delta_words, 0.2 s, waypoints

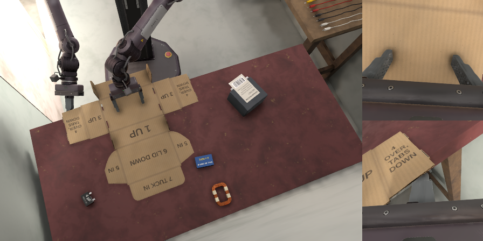R -441 1168 461, -1 44 -90, -96 23 13, 0. L -180 1137 490, 14 93 -35, -93 0 -36, 100. Base. Camera 1975, 3 94 35, 100 -3 0

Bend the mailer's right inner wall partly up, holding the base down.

R right 5 up 36 away 2 ccw 2 open 1 L right 1 down 8 away 2 tipaway 0 open 1 B500500500
